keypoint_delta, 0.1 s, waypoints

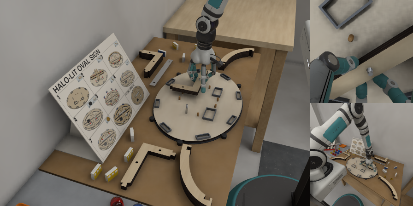R 195 738 1159, -2 100 0, -94 -2 35, 31, tips 0 -20 147, 113 -36 129, 14 21 147, -15 21 147, -113 -36 129. Base. Camera 786, 0 60 80, 100 1 0

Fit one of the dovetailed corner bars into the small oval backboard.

R499508500487499505516500495t500515492i500500500m496489495r504490496l500500500
